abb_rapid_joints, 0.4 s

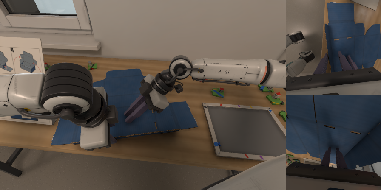R joints 73 56 -85 111 -81 50 -34, 446 -92 20, 11 63 -77, -99 16 -1, 20. L joints 94 17 -92 118 -102 83 -1, 380 -17 60, 24 -13 -96, 95 -19 26, 42. Torso joints 254. Base. Camera 144 -30 444, 65 -26 -71, -37 -93 0
T_ROB_R: MoveAbsJ [73.4,56.4,-84.6,111.4,-81.0,50.2,-34.2], vmax, fine, tool0;
T_ROB_R: g_MoveTo 19.7;
T_ROB_L: MoveAbsJ [94.3,17.3,-91.8,117.5,-101.7,83.0,-0.7], vmax, fine, tool0;
T_ROB_L: g_MoveTo 41.9;
Set_torso [253.5];
Set_base [0.0,0.0,0.0];

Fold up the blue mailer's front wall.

T_ROB_R: MoveAbsJ [73.0,55.9,-85.2,111.1,-81.3,50.5,-34.1], vmax, fine, tool0;
T_ROB_R: g_MoveTo 20.3;
T_ROB_L: MoveAbsJ [90.2,20.5,-87.6,103.9,-91.5,79.2,-18.2], vmax, fine, tool0;
T_ROB_L: g_MoveTo 41.5;
